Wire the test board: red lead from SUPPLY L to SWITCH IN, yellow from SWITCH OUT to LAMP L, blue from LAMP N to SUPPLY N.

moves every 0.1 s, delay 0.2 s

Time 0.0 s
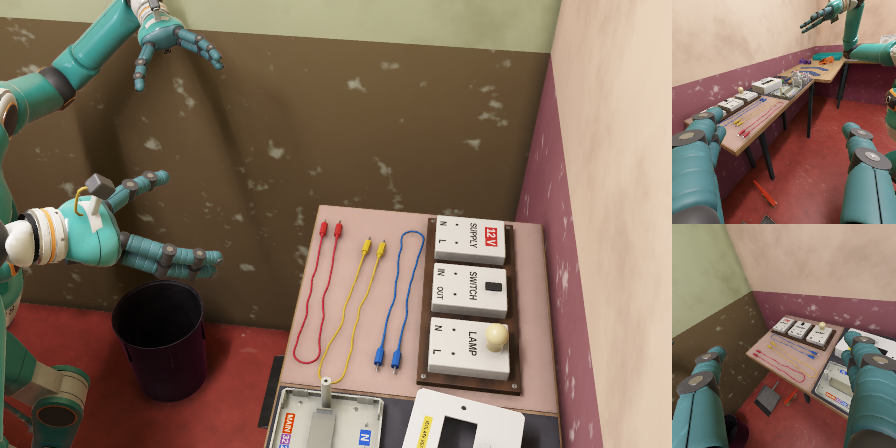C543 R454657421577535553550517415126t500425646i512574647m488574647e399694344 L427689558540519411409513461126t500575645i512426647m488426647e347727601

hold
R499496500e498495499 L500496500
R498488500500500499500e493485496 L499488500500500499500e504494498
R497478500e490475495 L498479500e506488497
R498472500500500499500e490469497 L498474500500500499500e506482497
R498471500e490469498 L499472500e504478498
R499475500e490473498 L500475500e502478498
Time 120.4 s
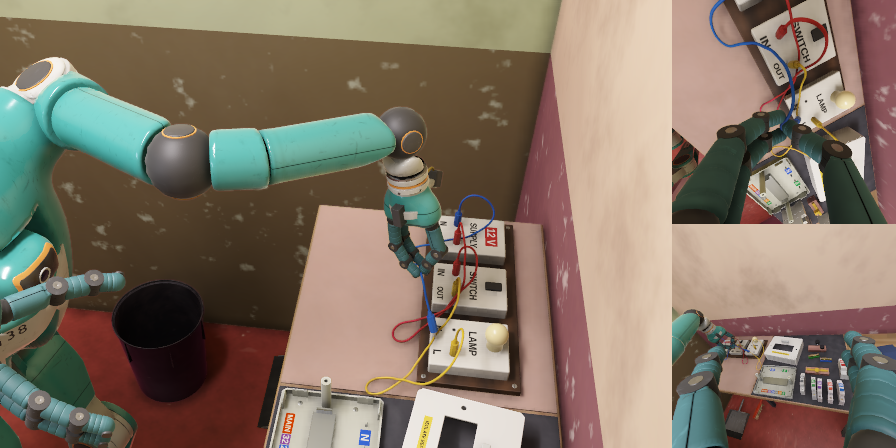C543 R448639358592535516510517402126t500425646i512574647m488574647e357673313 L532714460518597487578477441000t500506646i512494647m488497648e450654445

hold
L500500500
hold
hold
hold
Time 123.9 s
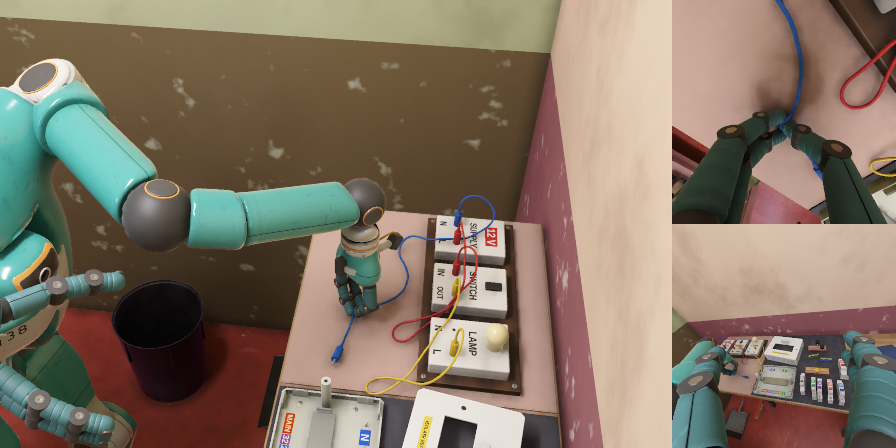C543 R448639358592535516510517402126t500425646i512574647m488574647e357673313 L509745464500600500553500415000t500506646i512494647m488497648e442669436

Lt500513500i500489500m500486500
Lt500512500i500491500m500488500
Lt500504500i500496500m500495500
Lm500499500
hold
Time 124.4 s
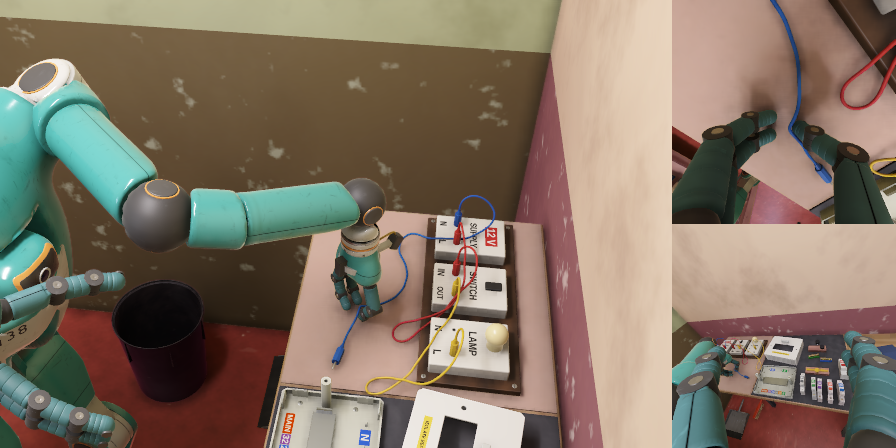C543 R448639358592535516510517402126t500425646i512574647m488574647e357673313 L509745464500600500553500415019t500519645i512483646m488483646e442669436

L500497500
L500493499
L500487498500499500500e499490499
L499484497500498500500e497488498
L497485492500494500500
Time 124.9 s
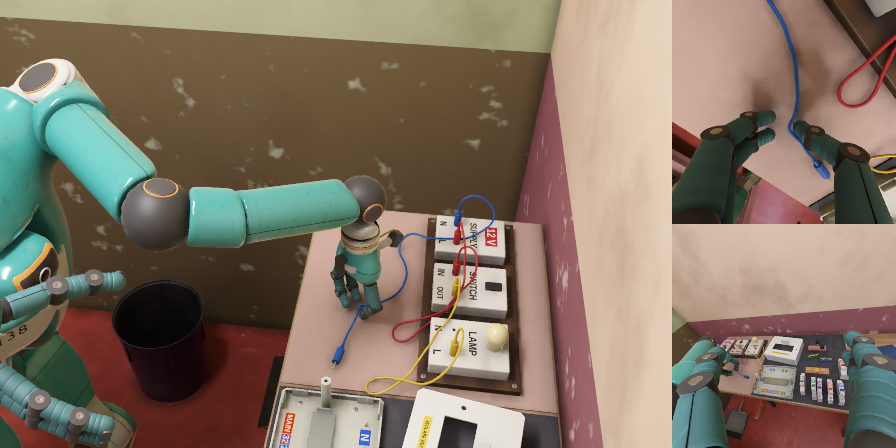C543 R448639358592535516510517402126t500425646i512574647m488574647e357673313 L509743464500600500554500416019t500518645i512483646m488483646e442668436

L495487486500490500500
L492491480500486500500
L491493477500484500500
L491495475500483500500
L491495475500483500500
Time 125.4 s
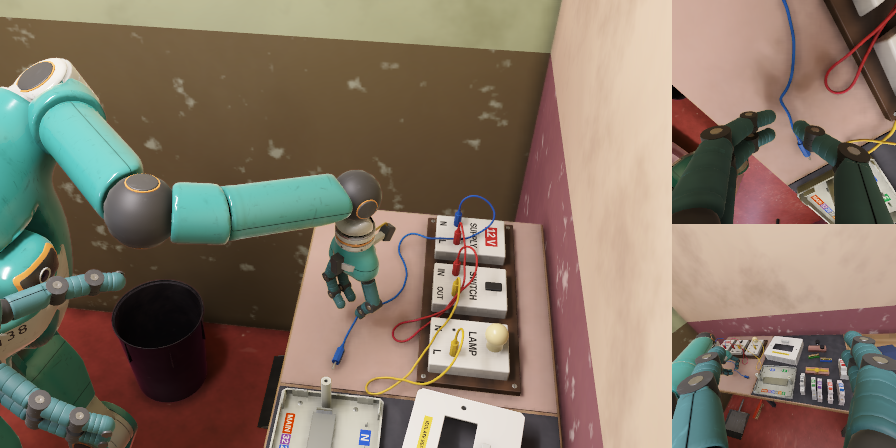C543 R448639358592535516510517402126t500425646i512574647m488574647e357673313 L506736457500600500567500426018t500518645i512483646m488483646e438664433

L492495475500483500500e486497492
L492495476500483500500e487496493
L492496479500485500500e489498494
L494497483500488500500e491499495
L496498489500492500500
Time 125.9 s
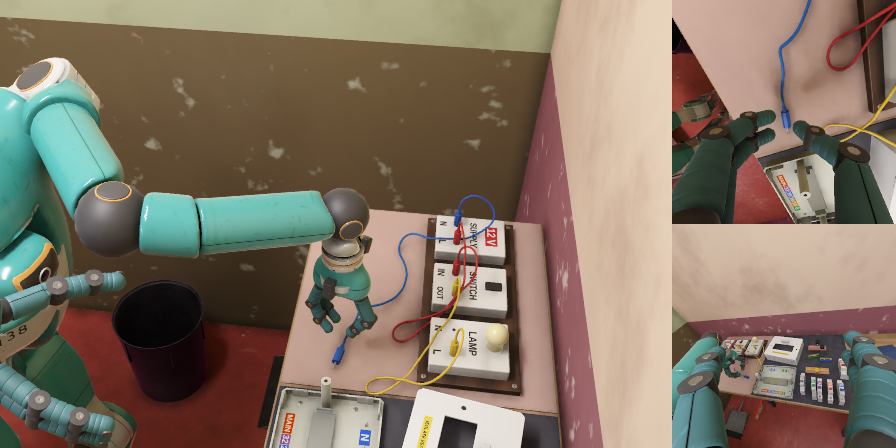C543 R448639358592535516510517402126t500425646i512574647m488574647e357673313 L501734444500600500587500450018t500518645i512483646m488483646e430663428

L498499494500496500500
hold
hold
hold
L501506502500498500500
L501513504500496500500
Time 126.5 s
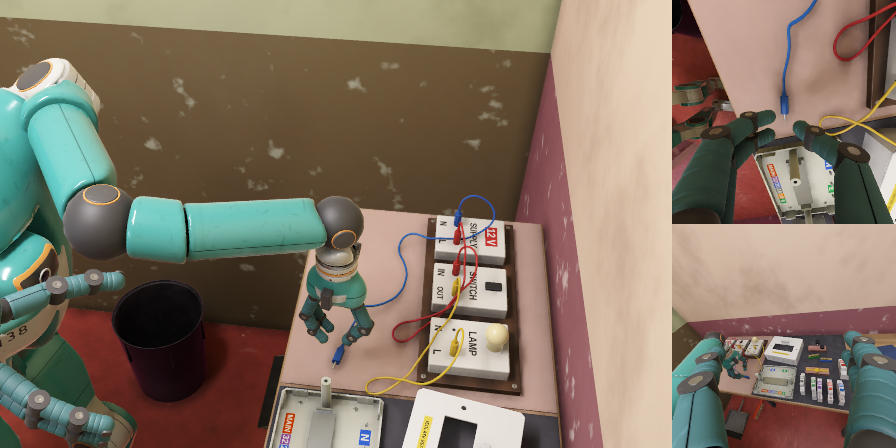C543 R448639358592535516510517402126t500425646i512574647m488574647e357673313 L500733440500600500591500460018t500518645i512483646m488483646e427663427

L502520505500494500500
L503522505500493500500
L502520504
L501516502500498500500
L500513501
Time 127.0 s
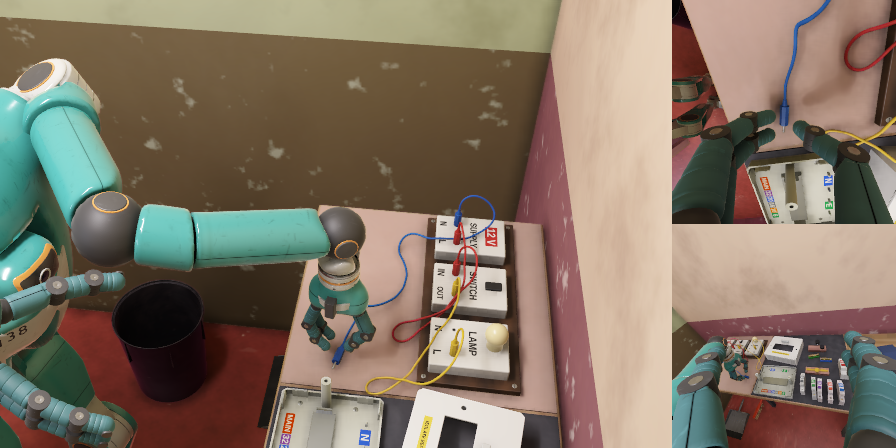C543 R448639358592535516510517402126t500425646i512574647m488574647e357673313 L501740441500600500594500467018t500518645i512483646m488483646e429667428

L500510500
L500507500
L500504500
L499503500
Lt500497499i500502499m500503499
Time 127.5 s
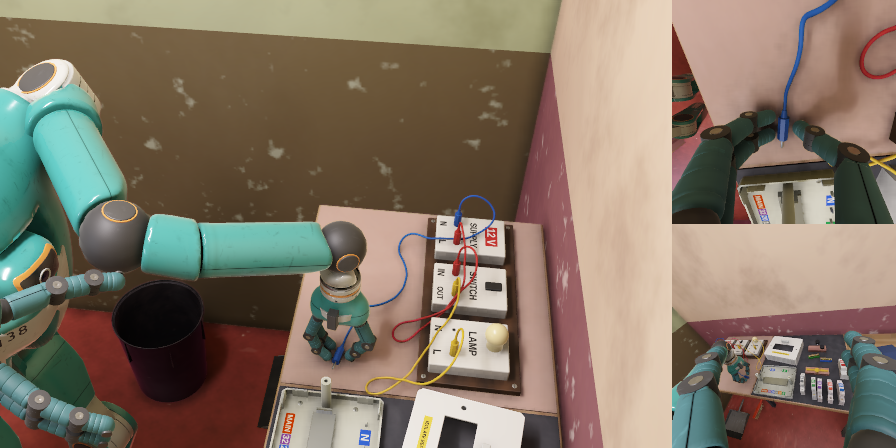C543 R448639358592535516510517402126t500425646i512574647m488574647e357673313 L501746442500600500595500469018t500518645i512483646m488483646e430670428

Lt500494499i500505499m500505499
Lt500493497i500506498m500506498
Lt500493498
L499501502t500503502i500497502m500496502
L500499503t500505503i500495502m500495502
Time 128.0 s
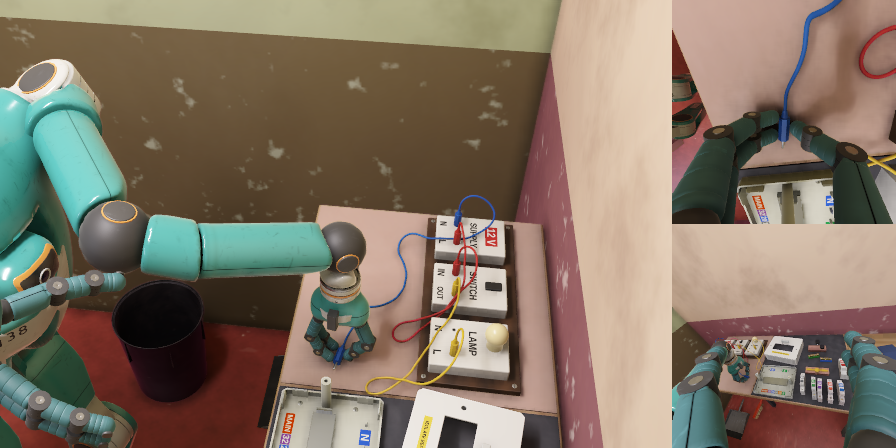C543 R448639358592535516510518402126t500425646i512574647m488574647e357673313 L501747442500600500595500469010t500514643i512487645m488487645e430670428

L500501503t500506503i500495502m500494502
L500504502t500505502
Lt500505502
Lt500506502
hold
L501500500500500500500
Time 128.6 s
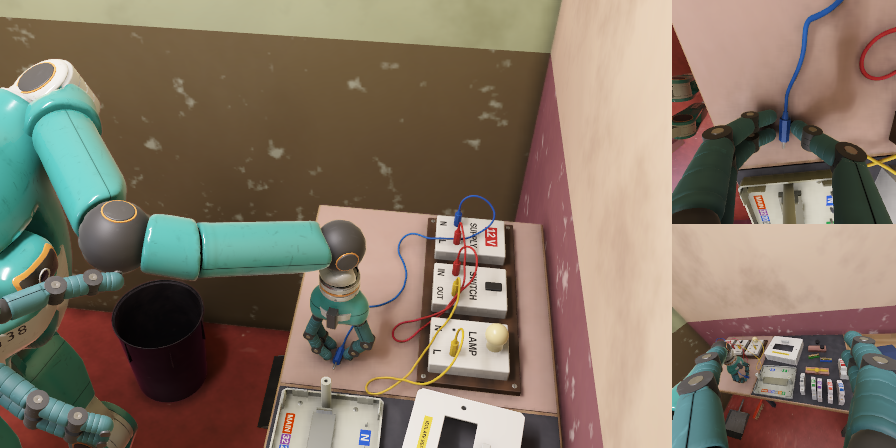C543 R448639358592535516510517402126t500425646i512574647m488574647e357673313 L501746442500600500595500469015t500516645i512484646m488483646e430670428

Lt500507502
L501501500m500499500
Li500501500m500501500
hold
hold
Lm500501500
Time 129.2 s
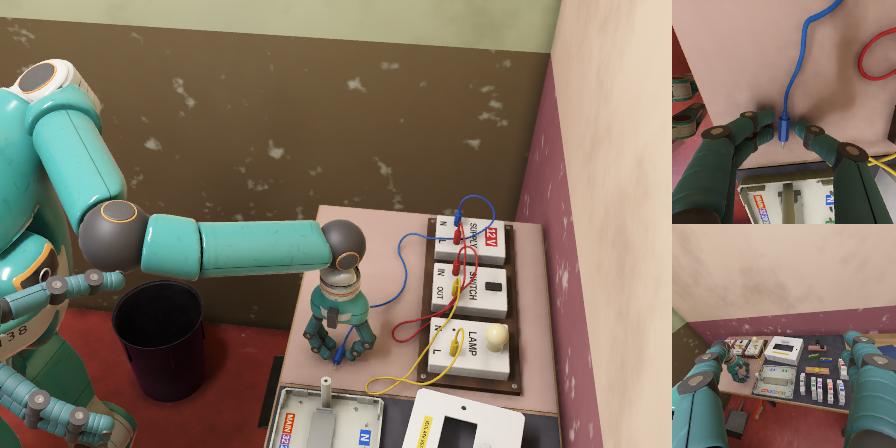C543 R448639358592535516510517402126t500425646i512574647m488574647e357673313 L501746442501600500595499469020t500519646i512483647m488482647e430670428

L501501501
L501502502t500503501
L501505501
L500506501
L500506501t500500501i500503500m500502500
Lt500495500i500506500m500505500
Lt500494500
Lt500493499i500507499m500506499
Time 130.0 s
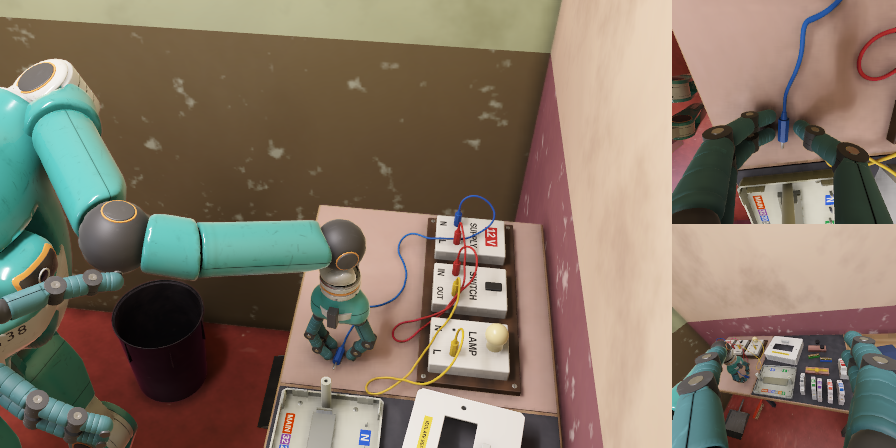C543 R448639358592535516510517402126t500425646i512574647m488574647e357673313 L502746442501600499595499468019t500519646i512483647m488483647e430671428

Lt500493499i500508499m500506500
Lt500493499m500505500
Lt500499499m500499500
Li500508499m500499499
hold
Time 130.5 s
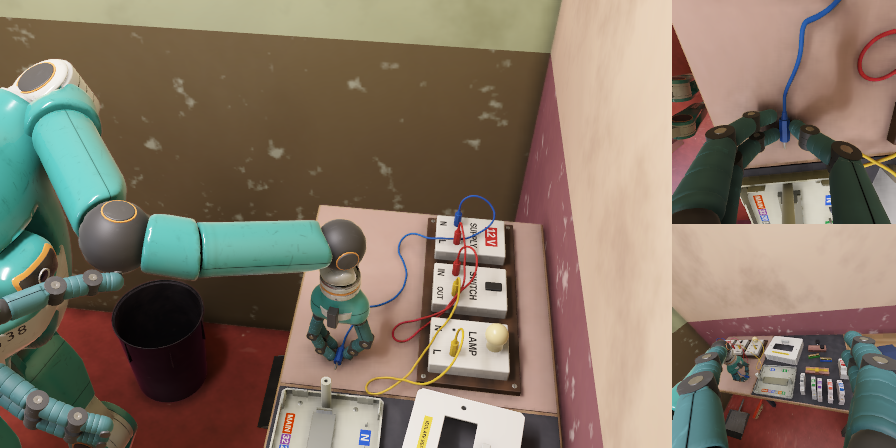C543 R448639358592535516510517402126t500425646i512574647m488574647e357673313 L501746443501600500595499469010t500514646i512485648m488489648e430671428

hold
Li500507499
Li500507499
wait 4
Lt500496499i500506498m500503499
Lt500491496i500510496m500507497
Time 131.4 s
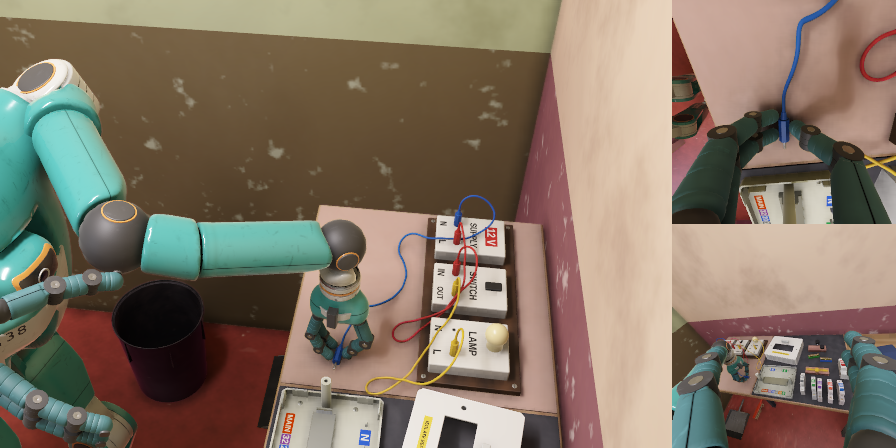C543 R448639358592535516510517402126t500425646i512574647m488574647e357673313 L501746443500600500595500469011t500514645i512486648m488487647e430671428

Lt500487494i500514495m500511496
L502503500m500511496
L502499500i500512496
L503494500499502498500m500510496
L503487501498503497500i500510496
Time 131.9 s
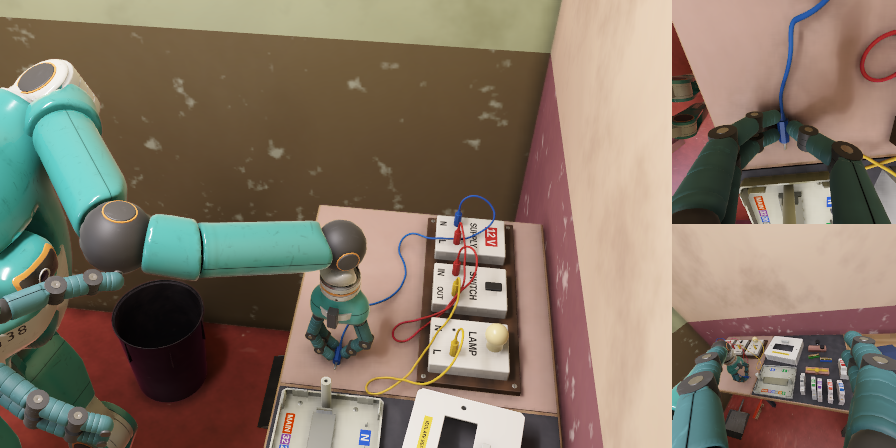C543 R448639358592535516510517402126t500425646i512574647m488574647e357673313 L501746443500600500595500469006t500511644i512488646m488489646e430671428

L503484502497506495500t500493497i500507497m500506497
L504484502496509493500
L506486503496511491500
L508488504495513490500
L509488503494514489500e497491499
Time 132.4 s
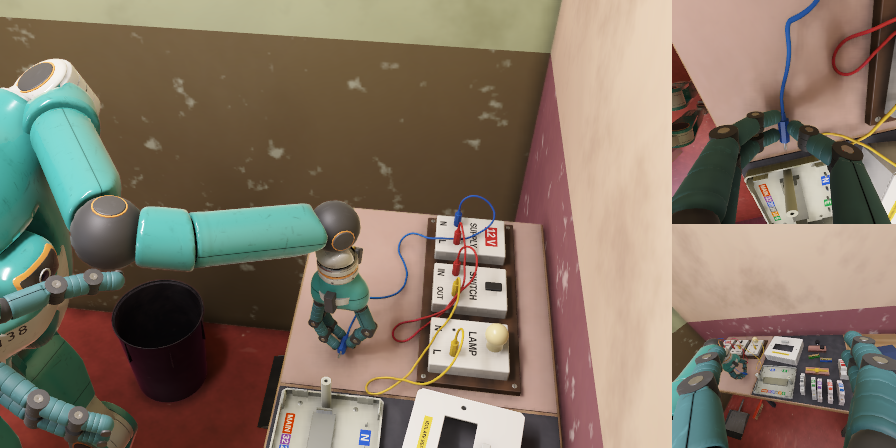C543 R448639358592535516510517402126t500425646i512574647m488574647e357673313 L504739443509599494591490459006t500512644i512489646m488489646e428668427

L509488504494514489500e497491499
L508488504494514489500e500493500
L508489504495514489500e502495501
L509488503494514488500
L509488504494514489500
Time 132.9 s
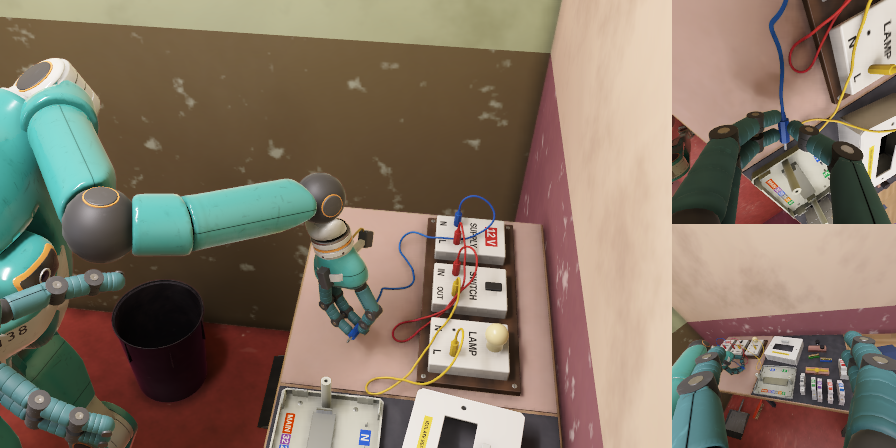C543 R448639358592535516510517402126t500425646i512574647m488574647e357673313 L508733445524595481575470442006t500512644i512489646m488489646e427664426

L509489504494514489500
L509489504494514489500
L509489504494514489500
L509488504494514489500
L509489504495514488500
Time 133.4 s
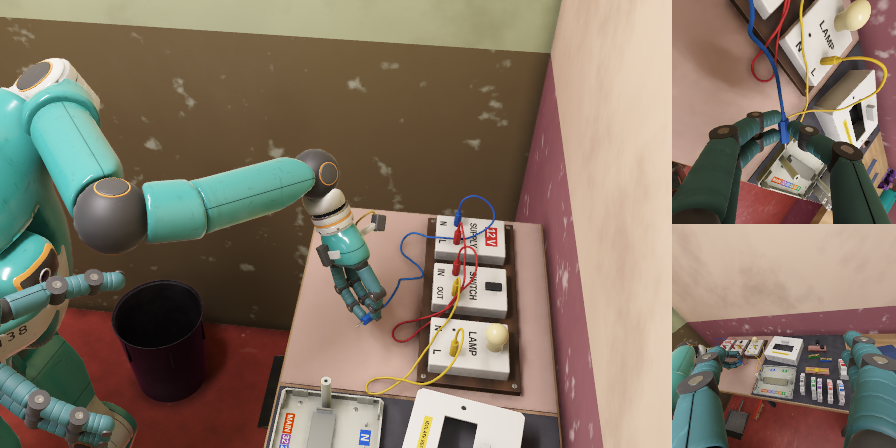C543 R448639358592535516510517402126t500425646i512574647m488574647e357673313 L514726447537585462547447429006t500512644i512489646m488489646e430662428

L509490503495514488500
L510492503497512487500
L511495502499510486500
L511499502501507485500
L512501501503505484500
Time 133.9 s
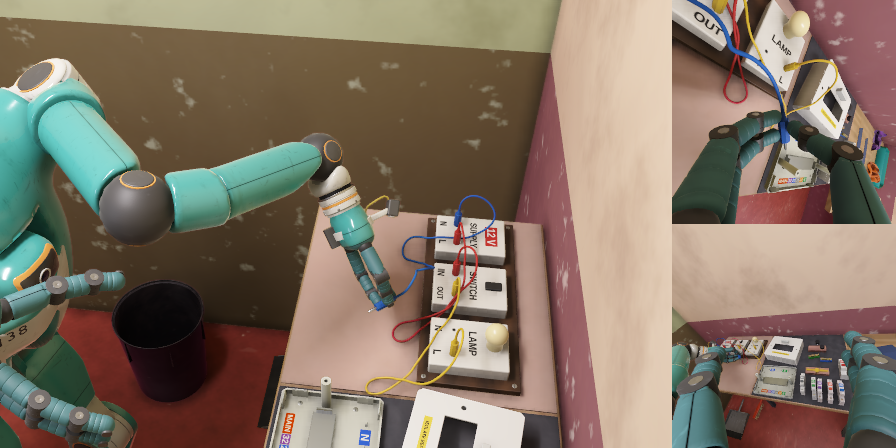C543 R448639358592535516510517402126t500425646i512574647m488574647e357673313 L519720448544572446515435426006t500512644i512489646m488489646e437662432

L512503501505503483500
L512503501506503482500
L512503501506503482500e495515497
L512503501505503482500e496515498
L512504501505502482500e496518499
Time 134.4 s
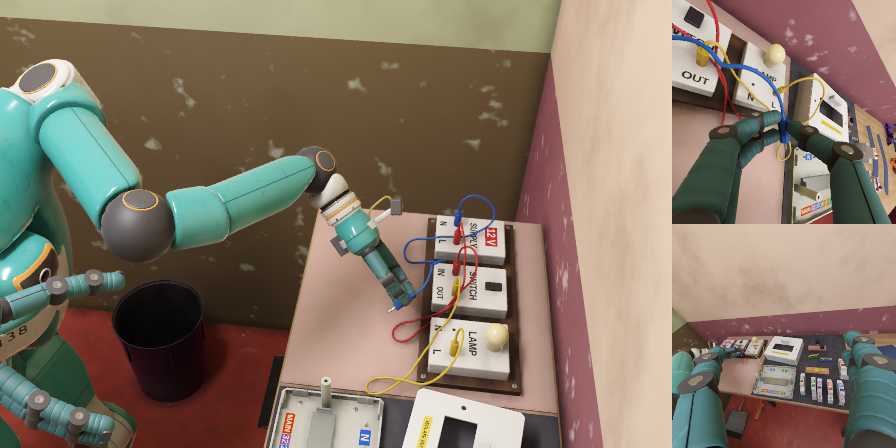C543 R448639358592535516510517402126t500425646i512574647m488574647e357673313 L526720449560560447489440421006t500512644i512489646m488489646e436669432

L513504501505502482500e497520500
L513504501505503482500e498521502
L512505501505503482500e499521503
L513503501505503482500
L513505501505503482500
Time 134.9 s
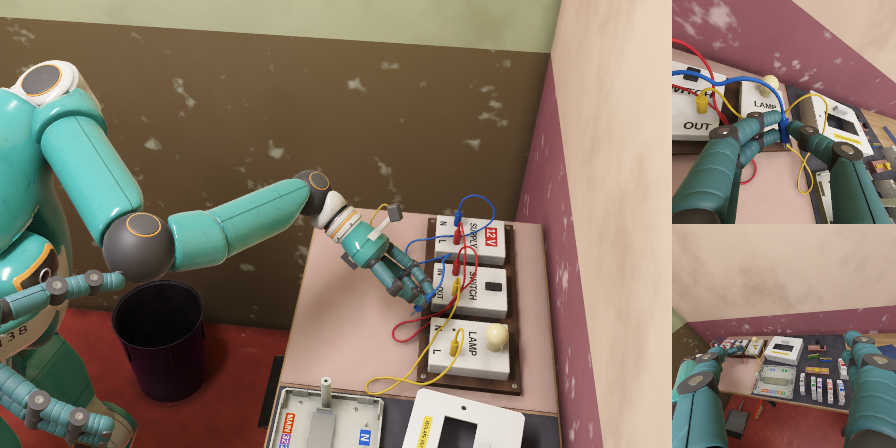C543 R448639358592535516510517402126t500425646i512574647m488574647e357673313 L532722449573544448469454417006t500512644i512489646m488489646e435679432

L513503501505503482500
L512504501506502482500t500492497m500507498
L512505501506501482500
L510508500506500483500
L508511500507497484500
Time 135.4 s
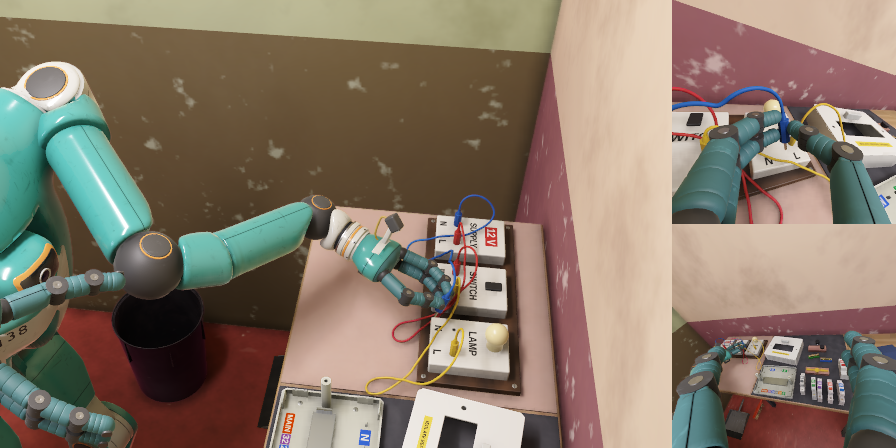C543 R448639358592535516510517402126t500425646i512574647m488574647e357673313 L540723450583521448452478415006t500512644i512489646m488489646e435690435

L506512498508495485500e493516503
L504512498507495487500e493513502
L502511498506495490500
L501509498504496494500
L501504499502498496500
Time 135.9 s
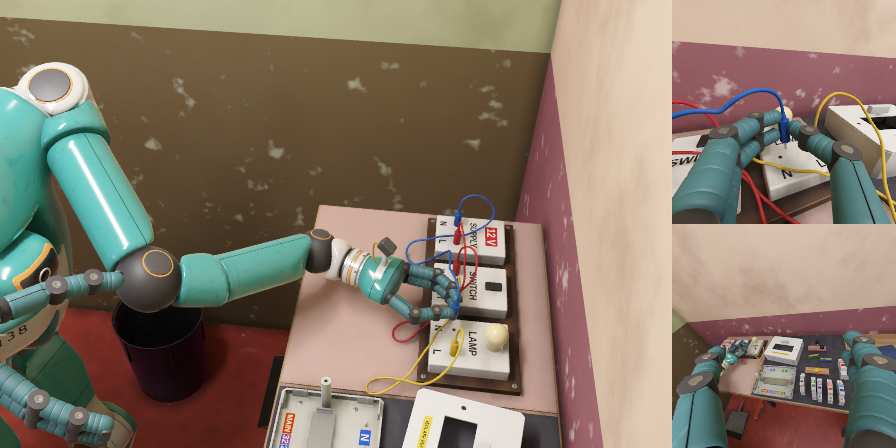C543 R448639358592535516510517402126t500425646i512574647m488574647e357672313 L544728450589505454454500411006t500512644i512489646m488489646e433700438

hold
hold
hold
L500503501504500498500
L500506503507500497500
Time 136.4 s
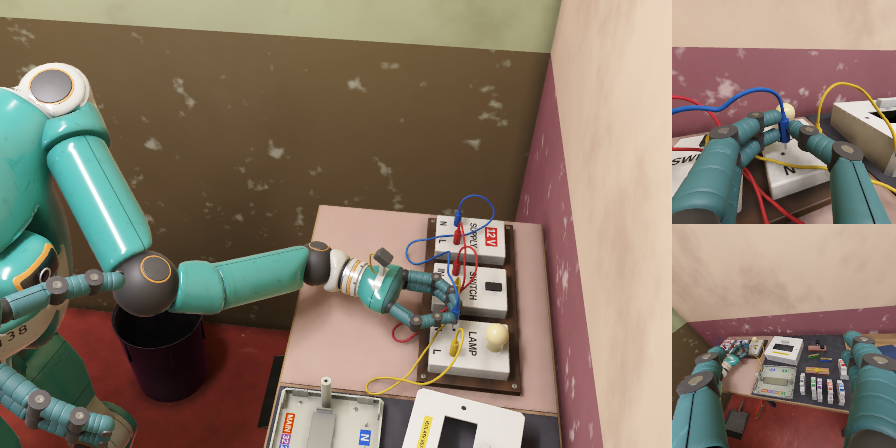C543 R448639358592535516510517402126t500425646i512574647m488574647e357673313 L544730449590501457457507410006t500512644i512489646m488489646e432703438

L500506502505500498500
L501503500502500499500
L502502499
L502502500
L501503500
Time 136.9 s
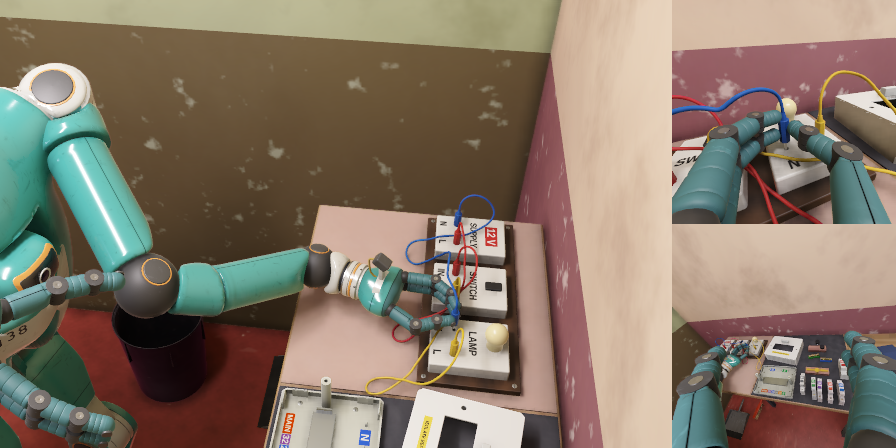C543 R448639358592535516510517402126t500425646i512574647m488574647e357673313 L544733450591501457458514411006t500512644i512489646m488489646e431705439

L500504500
L500504500
L500504500
Li500508497
Lt500490496i500509497m500508497
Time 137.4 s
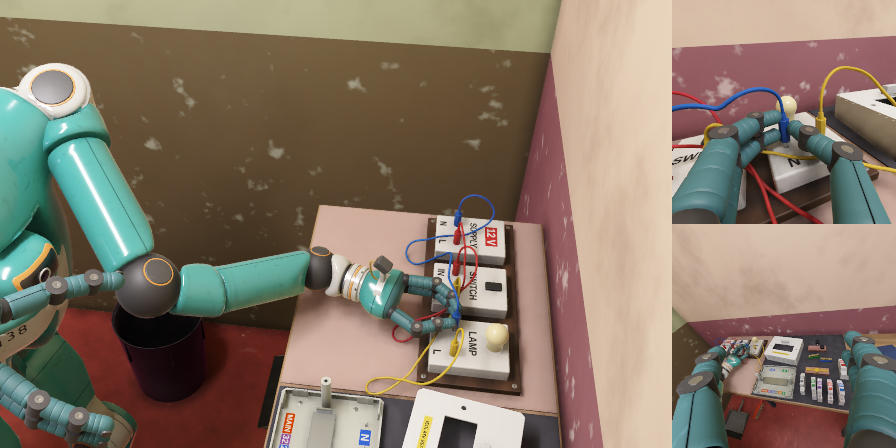C543 R448639358592535516510517402126t500425646i512574647m488574647e357673313 L545734450591501458458514410006t500512645i512489646m488489646e432705440

Lt500489495i500510496m500509496
Lt500488495i500511496
Lt500486493i500513494m500511495
L500504500t500482491i500515493m500514494
L500506500t500481491i500516493
L500508500m500515493
L500511500501500501500
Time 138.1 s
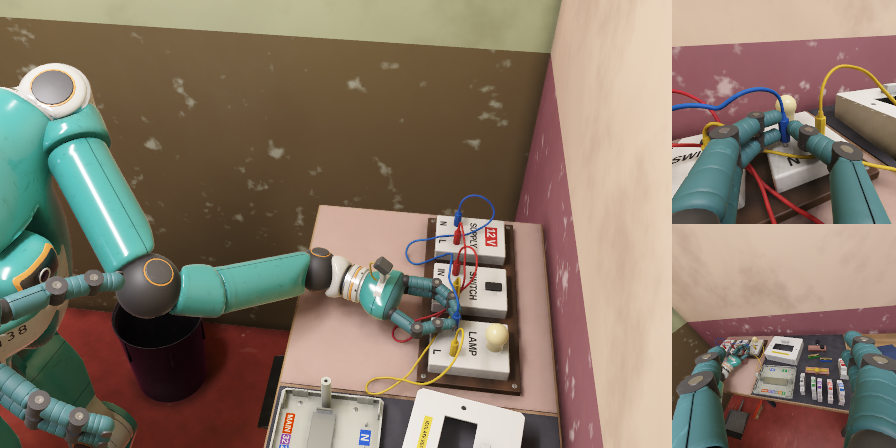C543 R448639358592535516510517402126t500425646i512574647m488574647e357673313 L545734450591501458458514410005t500512644i512490646m488490646e432706440

L500513500501500502500
L500515500501500503500
L500515500
L500515500e502501501
L500516500501499503500
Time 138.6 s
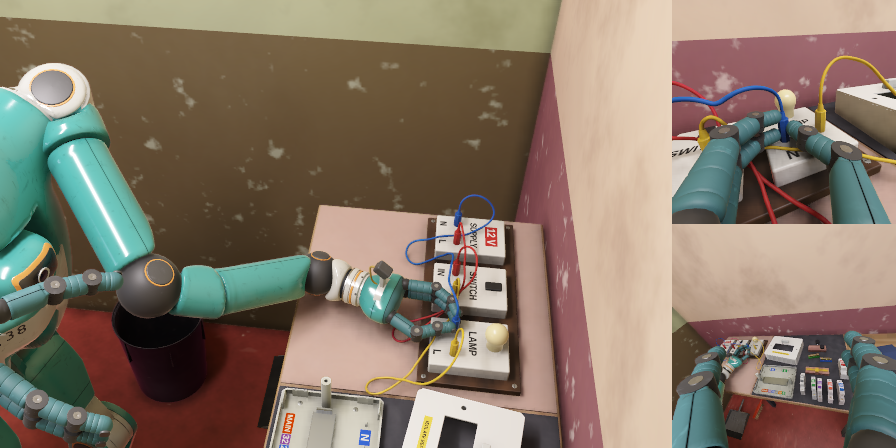C543 R448639358592535516510517402126t500425646i512574647m488574647e357673313 L545736450590501457458515411004t500511644i512489647m488490646e432707441

hold
hold
L500511500501500503500
L500506500500501502500
L500502500500501501500
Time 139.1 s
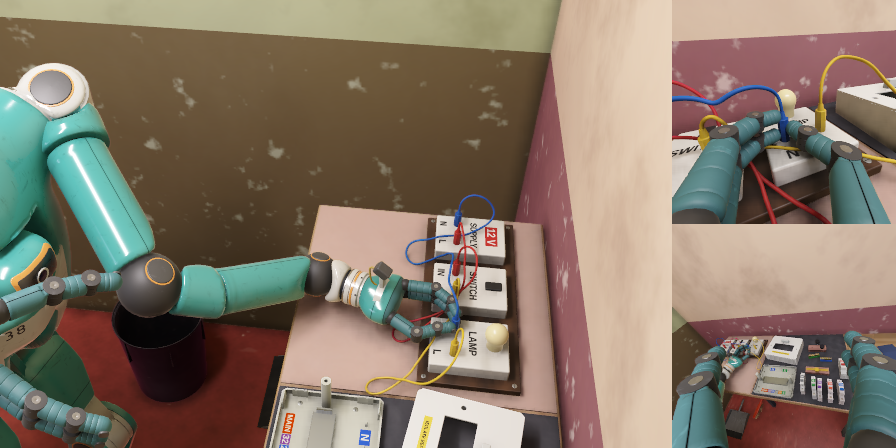C543 R447639358592535516510518402126t500425646i512574647m488574647e357673313 L545737450591501458458515410005t500511644i512489647m488490646e432706441

L500499500500500500500
hold
L500499499
Lt500487494i500512495m500511496
Lt500488494m500510496
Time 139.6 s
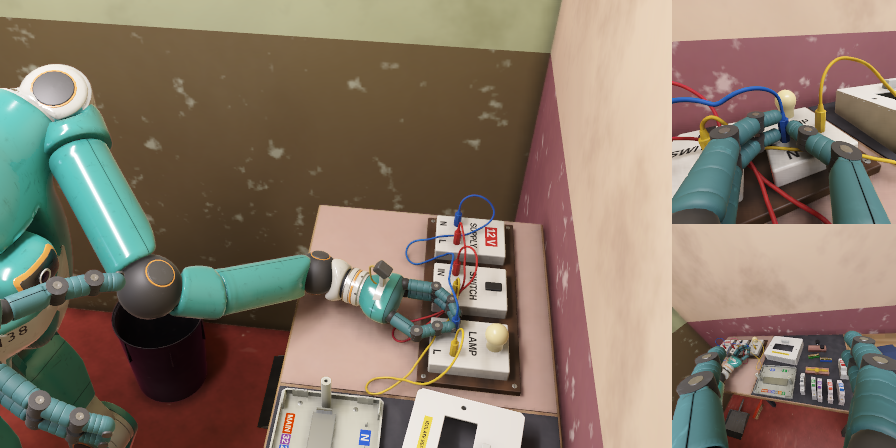C543 R448639358592535516510517402126t500425646i512574647m488574647e357673313 L545736450591501458458515411004t500511644i512489647m488490646e432707440

hold
L500500500t500492497i500508497m500507497
L500501500t500500499i500500499m500500499
Lt500505501i500495500m500495500
Lt500506501i500494500m500494500
L501499499i500495500m500495501
L501498500
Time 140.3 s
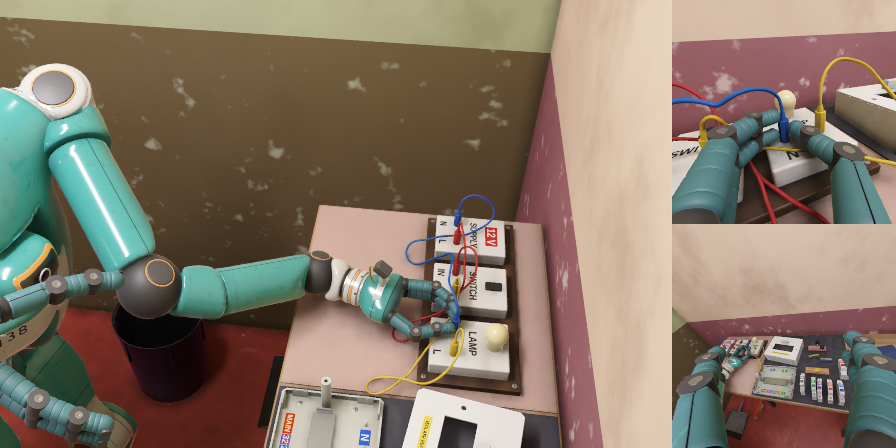C543 R448639358592535516510517402126t500425646i512574647m488574647e357672313 L545736450591501458458515411010t500514645i512487646m488487646e432706440

L501499500t500501500i500499500m500499500
hold
Lt500496500i500504500m500505500
Lt500495500i500505500
Lt500495500i500505500m500505500
Lt500495500i500505500m500505500
